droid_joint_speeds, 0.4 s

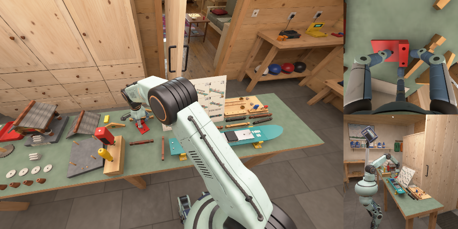R joints -32 50 70 -5 54 35, 520 328 29, 0 -1 -100, 100 0 0, 49, tips 0 -32 147, 28 16 146, -28 16 147. Torso joints 283. Base. Head -9 52. Camera 47 199 678, 61 -9 -78, -15 -99 0

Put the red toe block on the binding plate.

[0.00, 0.02, 0.00, 0.00, -0.01, 0.00, 0.70, 0.000, 0.013, 0.000, -0.010, -0.005, 0.000, 0.012, -0.008, 0.000, 0.000, 0.000, 0.000, 0.000, 0.00, 0.00]
